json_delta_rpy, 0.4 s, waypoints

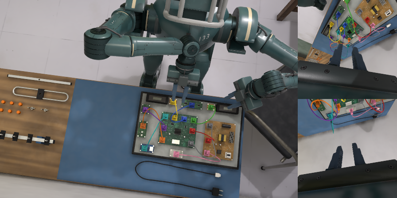R 361 -1 337, 72 0 -70, 1 100 0, 26. L 347 190 332, 19 -39 -90, 90 44 -1, 26. Base. Camera 609 -86 1420, -21 -2 -98, -14 99 1

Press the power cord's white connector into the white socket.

{"right": {"position": {"x": -2.6, "y": -0.4, "z": 1.3}, "rotation": {"roll": 0.0, "pitch": -0.2, "yaw": 0.0}}, "left": {"position": {"x": -2.6, "y": -0.4, "z": 1.1}, "rotation": {"roll": 0.0, "pitch": -0.1, "yaw": 0.0}}, "base": {"forward": 5.7, "left": -0.7, "turn_left": -0.1}}
